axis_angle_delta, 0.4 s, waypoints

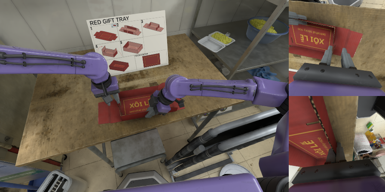R 414 -59 22, -4 50 -87, -100 -10 0, 5. L 463 94 89, 1 -10 -100, -10 99 -10, 31. Base. Head -6 54. Camera 122 -8 575, 58 -6 -81, -11 -99 0

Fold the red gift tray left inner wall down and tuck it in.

right position: 0.0 0.0 -0.1; rotation: -0.41 0.88 0.25 0.1; gripper: 0.0
left position: -0.5 10.2 -1.4; rotation: -1.00 -0.09 0.00 13.6; gripper: 4.6
base: 0.0 0.0 0.0
head: -0.1 -0.1
